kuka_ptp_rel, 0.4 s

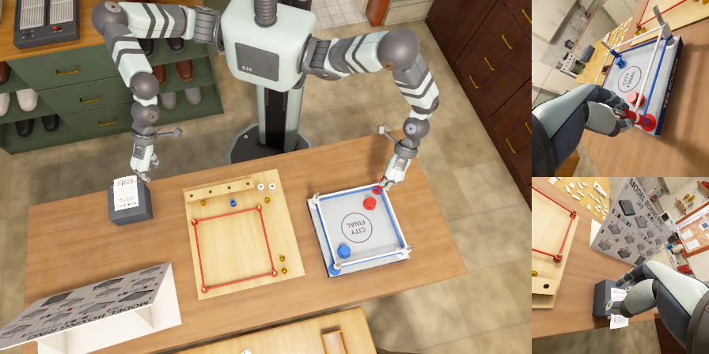R joints 129 33 60 102 61 5 -22, 562 -168 194, 0 0 -100, 100 -1 0, 18, tips 12 18 104, 13 61 105, 5 36 62, -8 34 55. L joints 154 28 -76 123 -55 -6 -57, 300 497 117, 0 -3 -100, -100 -4 0, 14, tips 12 -26 104, 19 -52 105, 5 -52 105, -8 -36 47. Torso joints 756. Base. Camera 837 313 1137, -37 -15 -92, -36 93 -1

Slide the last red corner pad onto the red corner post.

R: PTP_REL {A1 0.04, A2 -0.06, A3 0.02, A4 -0.14, A5 0.03, A6 -0.12, A7 -0.06}
R: GRIP(18.8)
L: PTP_REL {A1 -0.97, A2 -0.24, A3 -0.10, A4 -0.11, A5 -0.97, A6 0.28, A7 0.36}
L: GRIP(16.0)
L: SET_thumb({thumb_x -1.0, thumb_y 9.5, thumb_z 2.4})
L: SET_index({index_x 1.3, index_y -7.9, index_z 2.1})
L: SET_middle({middle_x 0.1, middle_y -3.7, middle_z 1.3})
